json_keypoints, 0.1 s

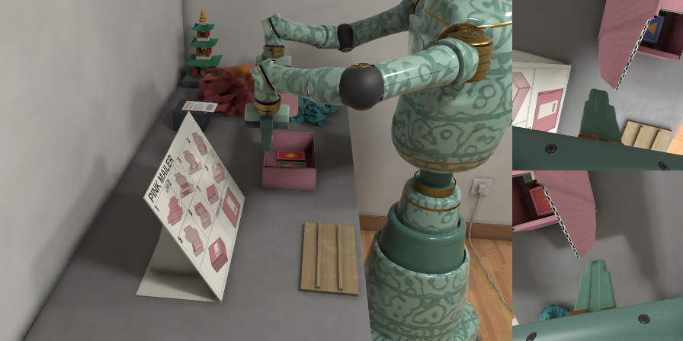R 526 -170 976, 0 17 -99, 100 3 1, 0. L 506 212 979, 1 -16 -99, -100 -5 0, 0. Base. Camera 395 1504 1659, 9 -86 -50, -99 -12 2
{"right": {"points": [525.9, -190.0, 1094.3, 516.1, -170.2, 975.9, 536.1, -169.5, 976.0]}, "left": {"points": [505.2, 231.2, 1097.4, 496.4, 211.0, 979.0, 516.3, 212.1, 979.0]}, "base": [0.0, 0.0, 0.000]}

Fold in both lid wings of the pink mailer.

{"right": {"points": [525.3, -188.2, 1094.4, 515.4, -168.5, 976.1, 535.4, -167.8, 976.2]}, "left": {"points": [504.1, 229.8, 1097.2, 495.2, 209.6, 978.8, 515.2, 210.7, 978.8]}, "base": [-0.1, 0.0, 0.000]}
